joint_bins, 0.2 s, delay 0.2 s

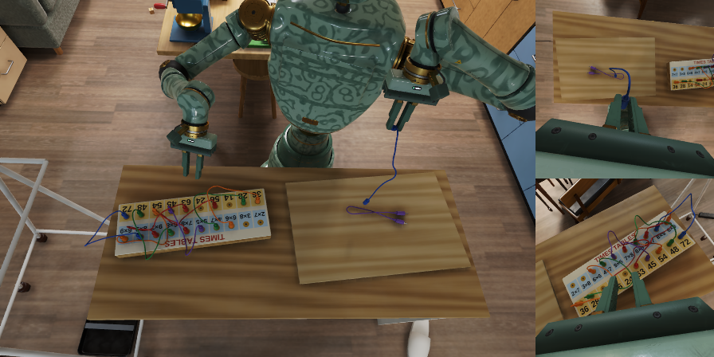R joints 59 45 -37 115 90 -119 -100, 547 -258 1081, 56 5 -83, 9 -100 0, 25. L joints 127 49 -71 124 -123 143 33, 349 207 1275, 30 5 -95, 16 -99 1, 13. Torso joints 353. Base. Camera 877 43 1849, -45 -11 -89, -32 95 4

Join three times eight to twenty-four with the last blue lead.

128 128 128 128 128 128 128 57 132 133 136 124 134 120 106 0 128 128 128 128
